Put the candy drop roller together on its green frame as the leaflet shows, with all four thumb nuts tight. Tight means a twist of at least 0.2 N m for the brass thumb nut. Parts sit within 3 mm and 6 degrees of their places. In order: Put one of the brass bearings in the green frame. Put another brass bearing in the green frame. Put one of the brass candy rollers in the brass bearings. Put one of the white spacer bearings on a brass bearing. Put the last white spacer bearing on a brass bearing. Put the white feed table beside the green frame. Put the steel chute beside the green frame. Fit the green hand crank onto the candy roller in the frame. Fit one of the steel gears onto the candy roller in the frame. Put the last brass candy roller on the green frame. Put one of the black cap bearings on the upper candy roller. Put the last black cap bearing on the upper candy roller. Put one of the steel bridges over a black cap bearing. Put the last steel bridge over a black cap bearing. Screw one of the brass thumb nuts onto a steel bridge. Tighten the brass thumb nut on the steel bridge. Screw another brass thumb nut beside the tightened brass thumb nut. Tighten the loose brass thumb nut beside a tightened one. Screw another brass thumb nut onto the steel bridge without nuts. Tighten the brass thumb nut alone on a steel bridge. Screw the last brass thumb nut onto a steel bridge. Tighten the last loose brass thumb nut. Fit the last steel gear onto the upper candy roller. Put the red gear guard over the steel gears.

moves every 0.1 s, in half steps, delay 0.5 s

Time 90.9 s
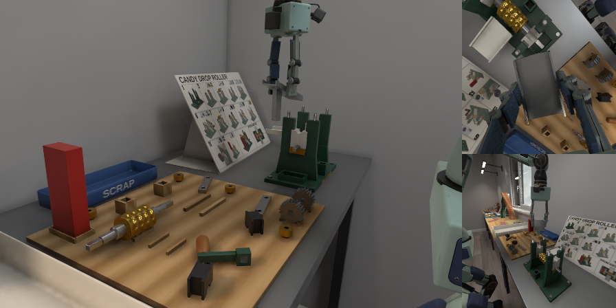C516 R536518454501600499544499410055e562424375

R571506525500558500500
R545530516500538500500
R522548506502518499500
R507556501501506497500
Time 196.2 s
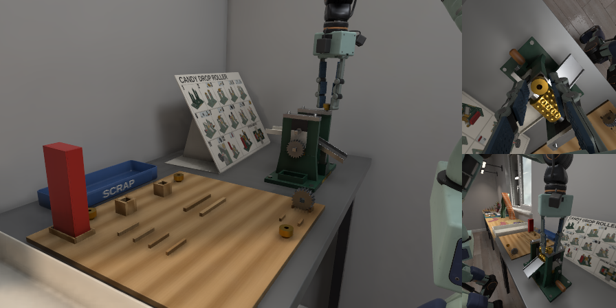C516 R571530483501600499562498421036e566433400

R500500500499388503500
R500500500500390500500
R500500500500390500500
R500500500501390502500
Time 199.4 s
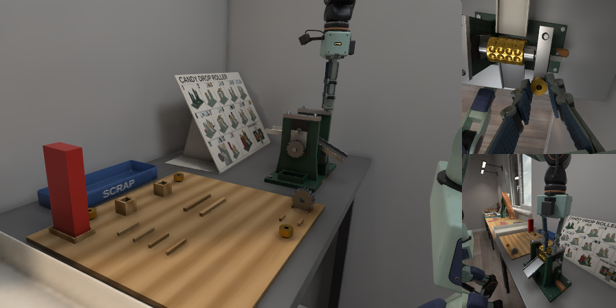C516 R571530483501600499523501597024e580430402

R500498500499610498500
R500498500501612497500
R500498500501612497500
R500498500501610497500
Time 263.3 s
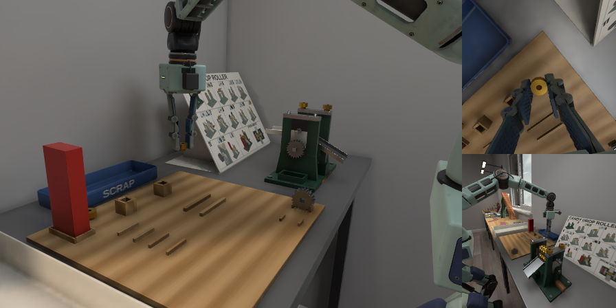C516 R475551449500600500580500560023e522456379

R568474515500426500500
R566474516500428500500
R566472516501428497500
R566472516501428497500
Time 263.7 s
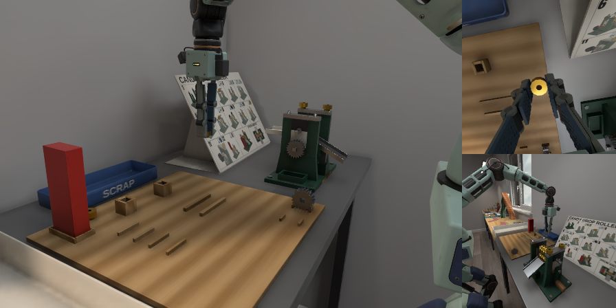C516 R489544452500600500538500593023e531446380

R565472515500428500500
R566474516500428500500
R568474515499426498500e541480505
R566472516499426498500
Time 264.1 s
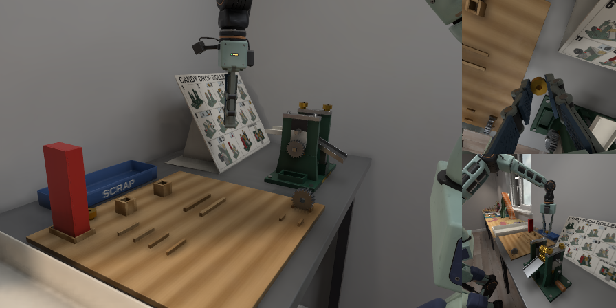C516 R504538456500600500483500599023e542437383

R566474516499428498500
R563474516500430500500
R558478514500436500500
R547488511499446498500
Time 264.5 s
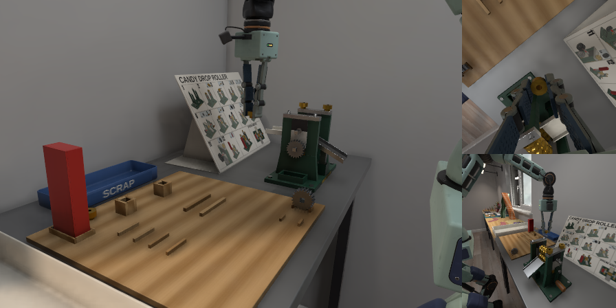C516 R518532459500600501434500575023e553431385

R534498509499458498500
R521508505502472499500
R510512501502484499500
R503508501500492500500
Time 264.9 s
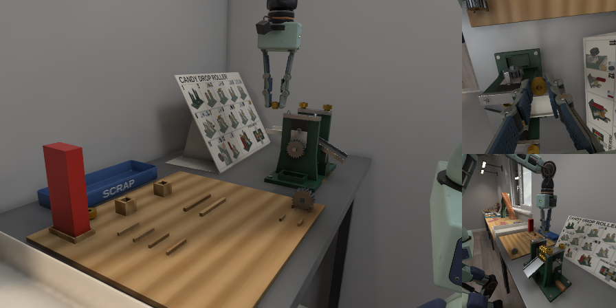C516 R532526463501600500404500530023e563427386

hold
hold
hold
R498504501
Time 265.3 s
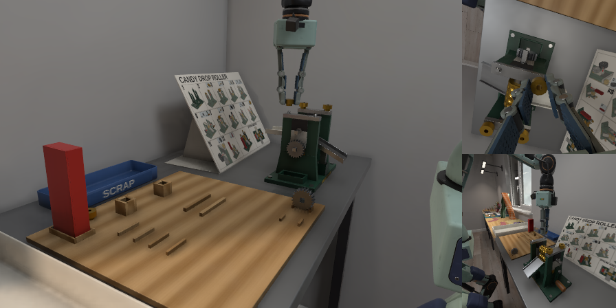C516 R541526465501600500400501497023e567426387

R498508501
R498510501502498499500
R500510500
R500508500
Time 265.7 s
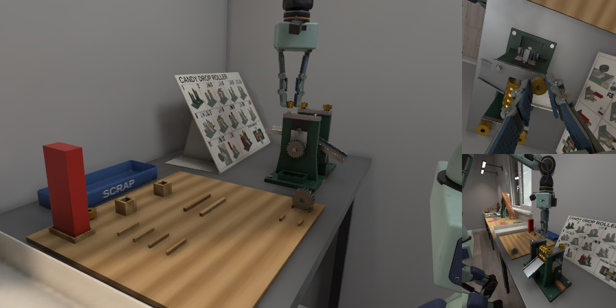C516 R541527465501600500400501494023e567426387

R500506500500508500500
R500504500501548502500
R500502500501588502500e480504493
R500502500501608502500
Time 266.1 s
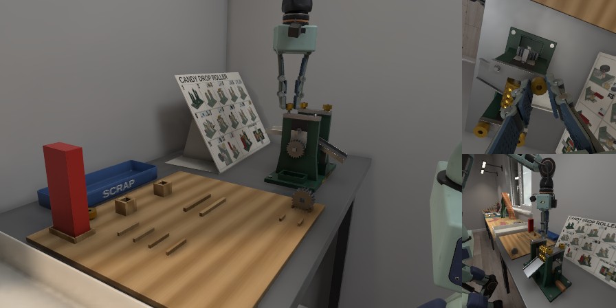C516 R541528465502600501400502493023e567426387

R500502500501610502500
R500502500501612502500
R500502500501610502500
R500502500501612502500e472508490
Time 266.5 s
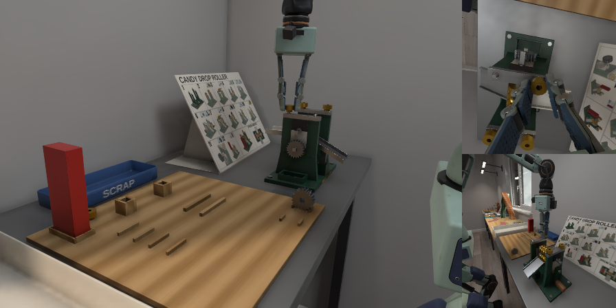C516 R541529465501600501402501517023e566426387

R500502500501610502500
R500502500501612502500
R500502500501612502500
R500500500501610502500e468514488
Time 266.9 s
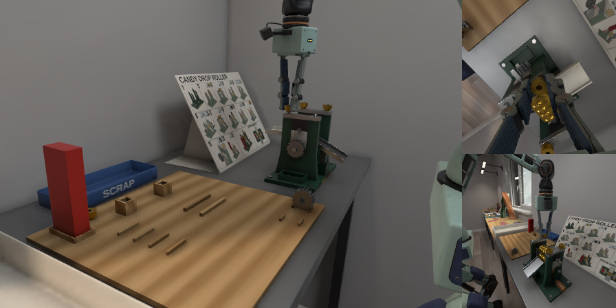C516 R541529465501600501447500585023e562427385

R500500500501610502500
R500500500501612502500
R500500500501612502500
R500500500500610500500e460520490
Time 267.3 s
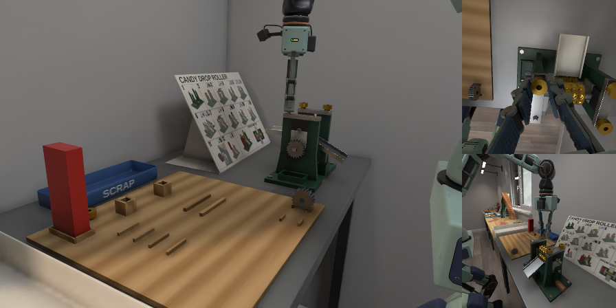C516 R541529465501600501527499596023e556429384

R499500498500610500500
R499500498501610502500
R499500498501610502500e460528490
R497500499501610502500
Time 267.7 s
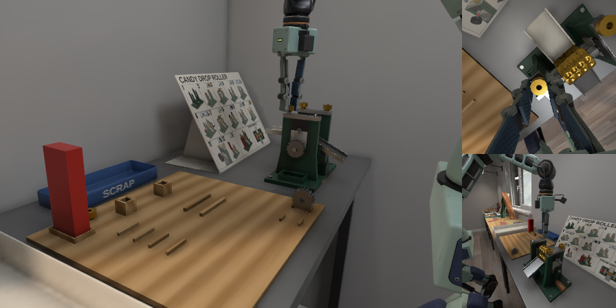C516 R541529465501600501590499544023e550432381

R497500499501610502500
R497500499501610502500e460534494
R497498499503610501500
R498498501503610501500
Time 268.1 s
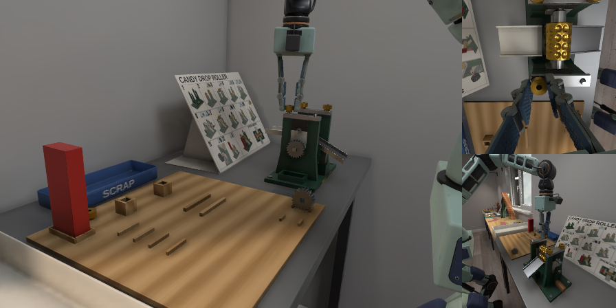C516 R541530465501600501593499463023e542436379

R496498502504610503500e464538497
R496498502504610503500
R496498502503604501500
R496498502503566501500
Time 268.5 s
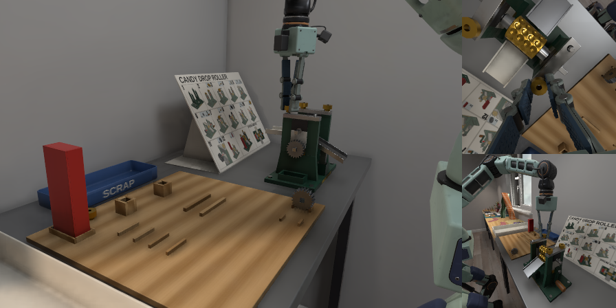C516 R541530465501600500535500406023e533444378

hold
hold
hold
R496498502501500502515
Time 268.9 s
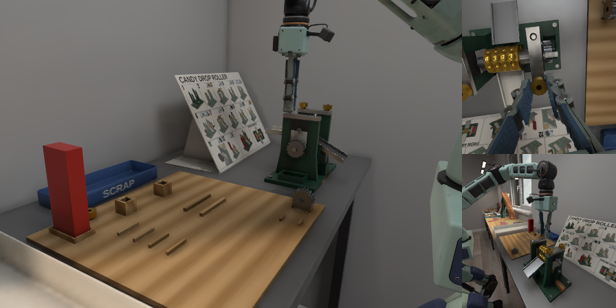C516 R541530465501600500454501411023e525452378

R496498502501500502513
hold
R503500501502498499500
R503502501502474499500e501498497
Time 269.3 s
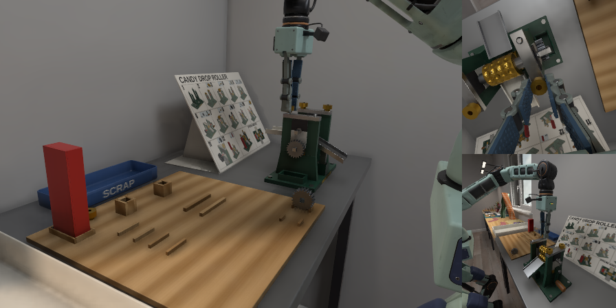C516 R541530465502600500438501422023e523454378

R502502499499430498500
R502500499499400498500
R500498500500392500500
R500500500499390498500e532464501
